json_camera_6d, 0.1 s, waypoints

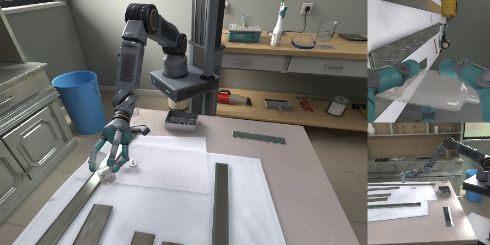R -209 119 550, 1 77 -64, -54 -54 -65, 40, tips 0 -21 147, 18 12 147, -37 21 152. Camera 546, 0 -81 -59
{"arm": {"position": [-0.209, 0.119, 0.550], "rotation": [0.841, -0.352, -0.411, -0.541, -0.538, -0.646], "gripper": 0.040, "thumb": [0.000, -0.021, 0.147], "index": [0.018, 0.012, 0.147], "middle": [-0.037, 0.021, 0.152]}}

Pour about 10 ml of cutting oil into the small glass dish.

{"arm": {"position": [-0.196, 0.079, 0.559], "rotation": [0.716, -0.367, -0.594, -0.698, -0.375, -0.610], "gripper": 0.026, "thumb": [0.000, -0.020, 0.147], "index": [0.016, 0.014, 0.147], "middle": [-0.028, 0.016, 0.151]}}
